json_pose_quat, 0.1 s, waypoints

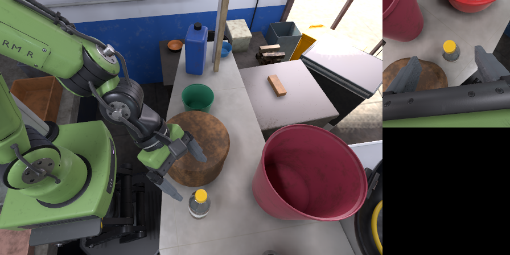R 354 -71 285, 44 -40 -80, -65 -76 2, 94. Camera 338 -219 750, 8 50 -86, 99 -15 0
{"arm": {"position": [0.354, -0.071, 0.285], "rotation": [0.115, 0.892, -0.328, 0.290], "gripper": 0.094}}

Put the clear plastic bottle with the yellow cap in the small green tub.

{"arm": {"position": [0.355, -0.078, 0.283], "rotation": [0.099, 0.899, -0.330, 0.272]}}
